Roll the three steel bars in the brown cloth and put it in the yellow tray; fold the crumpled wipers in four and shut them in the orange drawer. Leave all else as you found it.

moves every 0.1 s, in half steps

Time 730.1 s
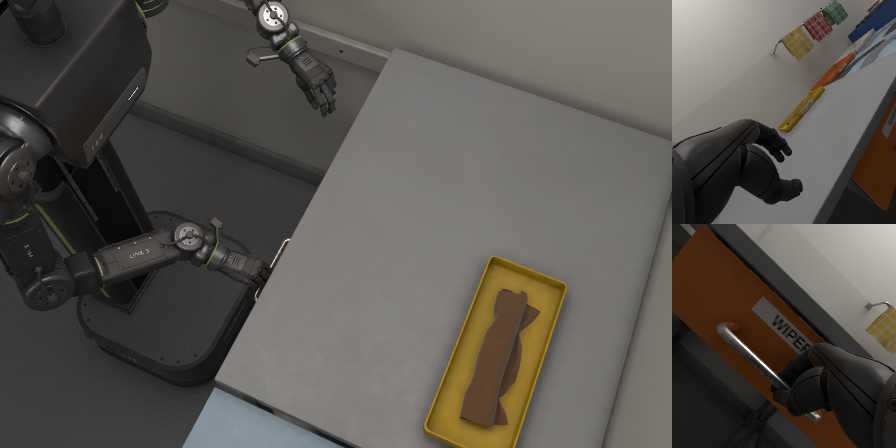C562 R461860407548586483581450471000t513535603i519541604m504535601r492536547l481535542e361805384 L491800480529590466442545568030t513482604i520439605m505439605r492466555l482468550e436734568

hold
Rt502535477
Ri495484491
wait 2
Rt500519491i497492496m500495496
Rt500501500i499500500m500499500
Rt500499500i500501500m500501500
Rt500500499i502502500m500502500
Rt500501499i501503500m500503500
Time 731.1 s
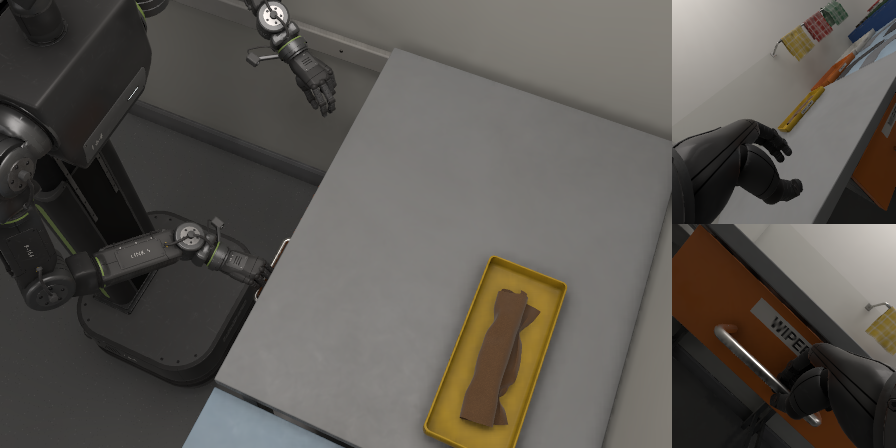C562 R462859407548586483581449472000t513529604i519542604m504536601r492536547l481535542e362805384 L491800480529590466442545568030t513482604i520439605m505439605r492466555l482468550e436734568

Rt500501499i501503500m500503500
Rt500494500i501510501m500514503r500500501l500499503
Rt500487500i501516501m501520503r500498505l500499502
R496500499t500485500i500515501m501519503l501498505
R496500499t500491501m501512502r500499503l500499502
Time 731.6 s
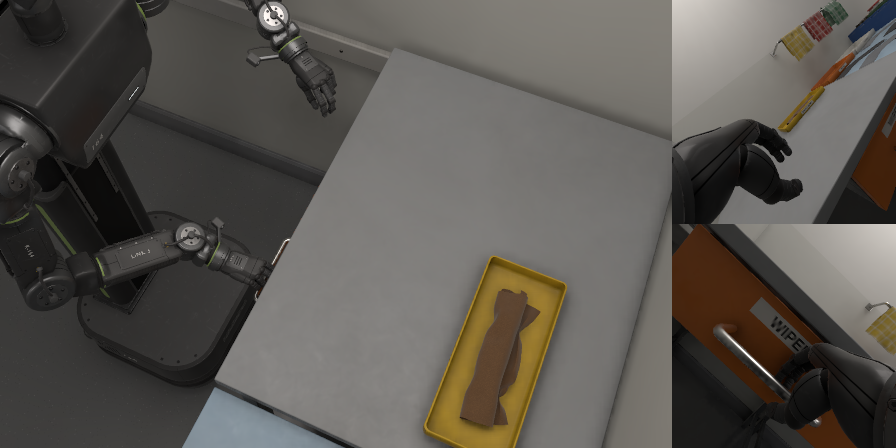C562 R462859406547586483582450472028t513517604i520558605m505556604r492534551l482534546e362805384 L491801480529590466442545568030t513482604i520439605m505439605r492466555l482468550e436734568

Rt500499500r500500502l501498503
Rm500504501r500500502l501499502 L498498499
Ri500501500l501499502
R496498499t500501500m500504500r500500502
Rr500500502l500500501
R494500500m500504500
R496500501m500504501l500500501
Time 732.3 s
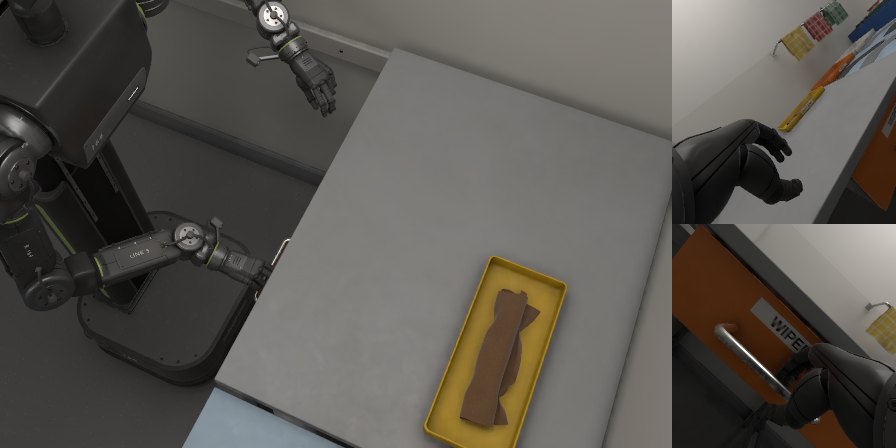C562 R462859407547586483582450472030t513518604i520561605m505560605r492534555l482532549e361805384 L491801480529590466442545568030t513482604i520439605m505439605r492466555l482468550e436734568

hold
hold
Rl500501501
hold
Rm500501500
hold
Rm500500501
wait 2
R496492499
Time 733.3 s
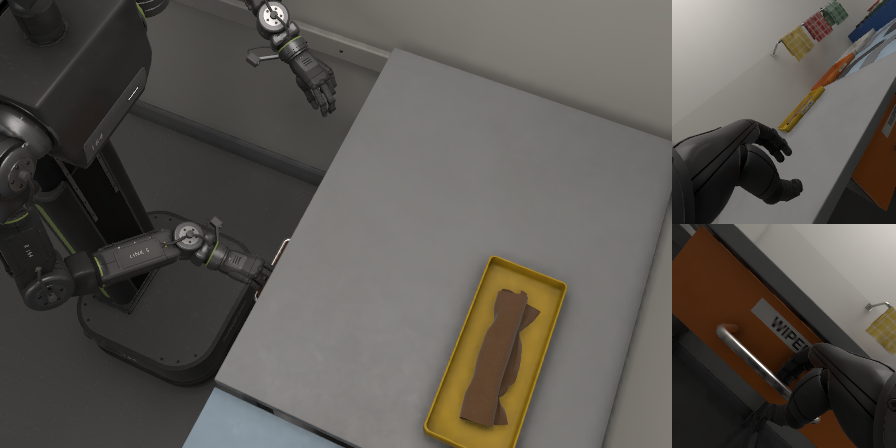C562 R461859407547586483582450472031t513518604i520561605m505562606r492534555l482533550e361805384 L491800480529590466442545568030t513482604i520439605m505439605r492466555l482468550e436734568

R490486501m500500499
R484474502m500499499
R479464506
R475458507
R471456506
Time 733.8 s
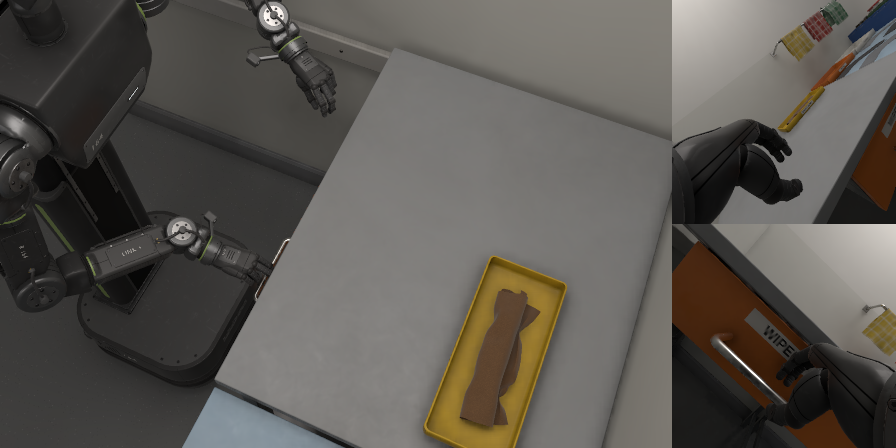C562 R458854408547587483582450472030t513518604i520561605m505561605r492534555l482533550e358804383 L491801480529590466442545568030t513482604i520439605m505439605r492466555l482468550e436734568

R466456499501500502500
R461454494e465486472
R451452487503500503500
R443450481504498505500
R437450474502498506500
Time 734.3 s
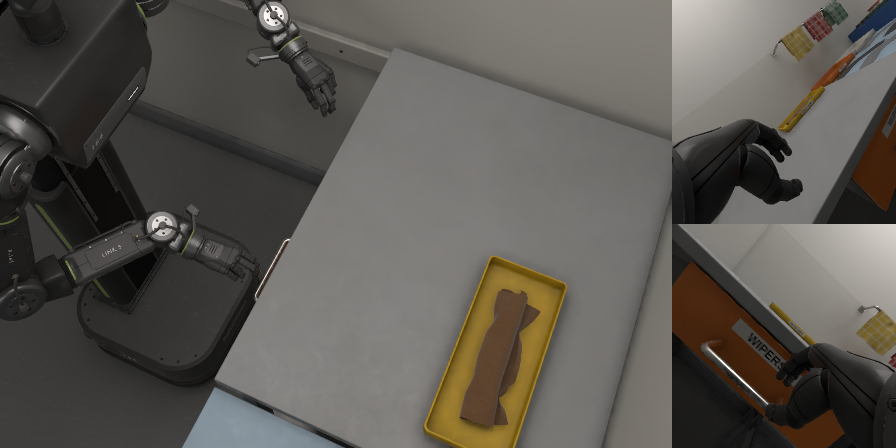C562 R450844406545588485583452471030t513518604i520561605m505561605r492534555l482533550e350802378 L491800480529590466442545568030t513482604i520439605m505439605r492466555l482468550e436734568

R436450470502498508500
R434450471
R433450469502500508500
R435452468502500506500
R436454470502500508500
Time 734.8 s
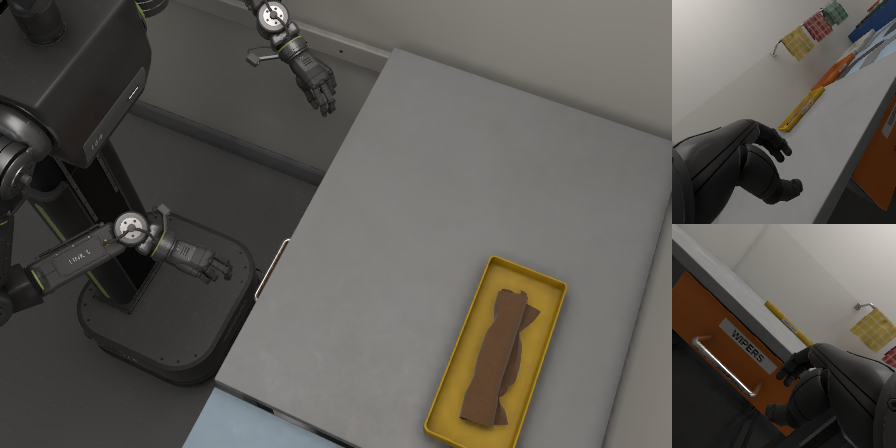C562 R437835400541590486585457471030t513518604i520561605m505561605r492534555l482533550e339795369 L491800480529589466442545568030t513482604i520439605m505439605r492466555l482468550e436734568

R445460474
R457468481501498504500
R473480487
R486490494501500502500
hold
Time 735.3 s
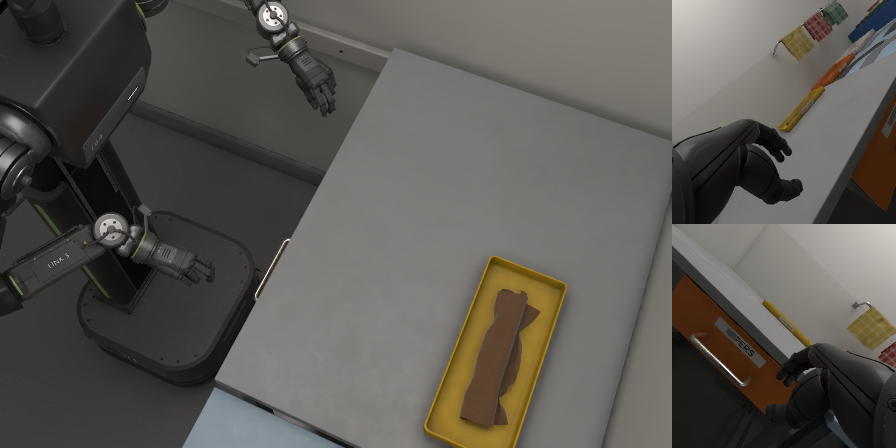C562 R430830397539591487587459472030t513518604i520561605m505561605r492534555l482533550e333788363 L491800480529590466442545568030t513482604i520439605m505439605r492466555l482468550e436734568

hold
hold
hold
hold
hold
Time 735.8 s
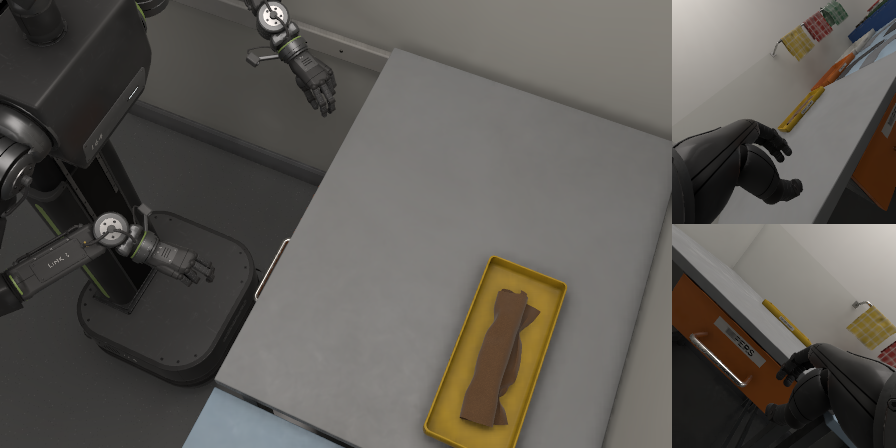C562 R430830397539591487587459471030t513518604i520561605m505561605r492534555l482533550e333788363 L491800480529590466442545568030t513482604i520439605m505439605r492466555l482468550e436734568

hold
hold
hold
hold
hold
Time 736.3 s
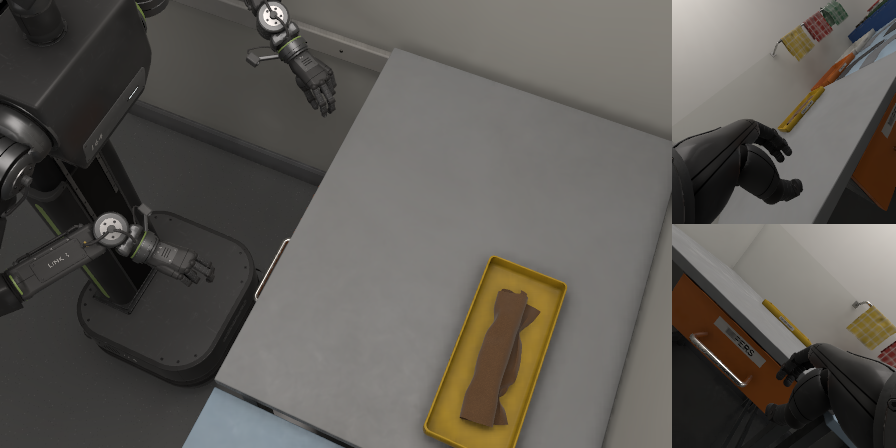C562 R430830397539591487587459471030t513518604i520561605m505561605r492534555l482533550e333788363 L491800480529590466442545568030t513482604i520439605m505439605r492466555l482468550e436734568

done
